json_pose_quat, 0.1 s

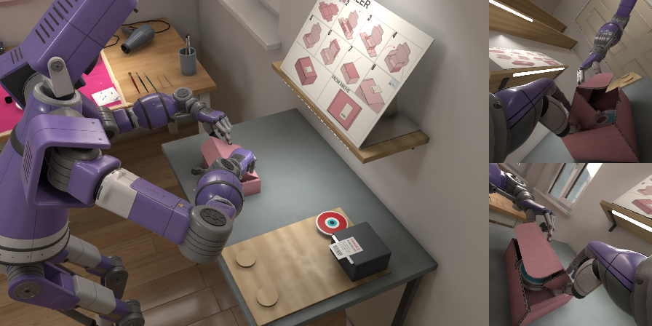R 515 -58 895, 29 24 -93, 72 58 38, 19, tips 16 31 124, 21 67 126, 4 63 125, -12 59 122. L 534 102 887, 25 -66 -71, -28 66 -70, 13, tips 17 -27 124, 15 -68 126, 7 -43 75, -10 -40 66. Base. Camera 45 -1029 1891, 33 67 -66, 90 -44 0
{"right": {"position": [0.515, -0.058, 0.895], "rotation": [0.079, 0.421, 0.887, 0.174], "gripper": 0.019, "thumb": [0.016, 0.031, 0.124], "index": [0.021, 0.067, 0.126], "middle": [0.004, 0.063, 0.125], "ring": [-0.012, 0.059, 0.122]}, "left": {"position": [0.534, 0.102, 0.887], "rotation": [0.062, -0.178, 0.909, -0.373], "gripper": 0.013, "thumb": [0.017, -0.027, 0.124], "index": [0.015, -0.068, 0.126], "middle": [0.007, -0.043, 0.075], "ring": [-0.010, -0.040, 0.066]}, "base": [0.000, 0.000, 0.000]}

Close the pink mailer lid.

{"right": {"position": [0.515, -0.060, 0.892], "rotation": [0.080, 0.422, 0.887, 0.171], "gripper": 0.017, "thumb": [0.015, 0.032, 0.124], "index": [0.020, 0.064, 0.125], "middle": [0.004, 0.064, 0.125], "ring": [-0.012, 0.060, 0.122]}, "left": {"position": [0.534, 0.101, 0.882], "rotation": [0.063, -0.173, 0.900, -0.396], "thumb": [0.015, -0.027, 0.124], "index": [0.015, -0.067, 0.125], "middle": [0.007, -0.043, 0.074]}}
